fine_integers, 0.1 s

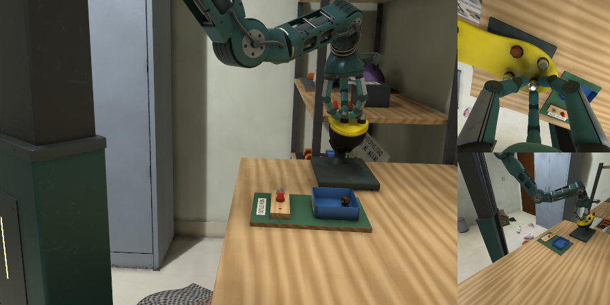R 619 -105 1007, 13 -3 -99, -85 -51 -10, 22, tips 0 -20 153, 16 9 152, -17 10 152. Base. Camera -434 -690 1207, 71 66 -25, 68 -73 1
61880,-10523,100675,-26900,15339,-1988,2182,0,-2013,15313,1556,898,15241,-1692,977,15235,0,0,0

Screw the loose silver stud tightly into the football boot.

61928,-10570,100663,-30196,8136,-2200,2330,0,-2054,15310,1664,988,15242,-1671,970,15234,-3,0,-1
